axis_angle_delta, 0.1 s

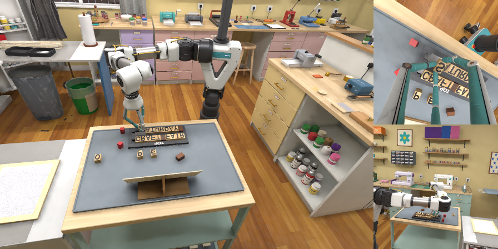R 468 -389 65, -17 0 -98, -24 97 4, 24, tips 0 -3 199, 23 13 199, -22 12 199. Base. Camera 1223 -127 721, -78 -2 -63, -8 99 6

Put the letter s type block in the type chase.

position: -0.4 0.1 -0.3; rotation: 0.23 0.36 0.90 0.8; gripper: 0.9; thumb: 0.0 0.3 -0.1; index: -0.8 -0.3 -0.2; middle: 0.7 -0.3 -0.2
base: 0.0 0.0 0.0
